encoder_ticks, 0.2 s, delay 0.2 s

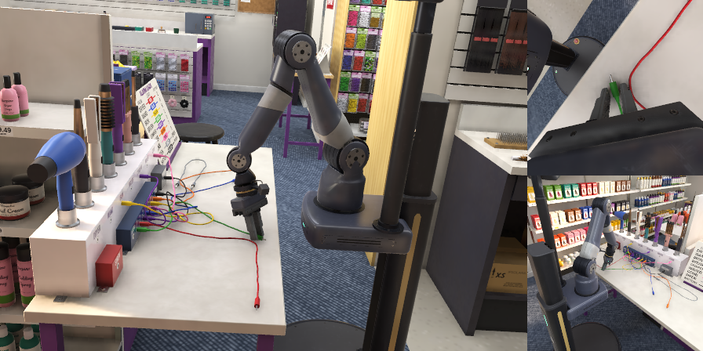R joints -21 39 112 24 44 -144, 320 165 15, -28 19 -94, 56 83 0, 22. Torso joints 523. Base. Camera 350 1421 661, -3 -94 -35, -100 0 7
1812,2487,3318,2318,2550,407,22,523,0,0,2048

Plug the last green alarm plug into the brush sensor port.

1814,2488,3318,2319,2549,410,0,523,0,0,2048
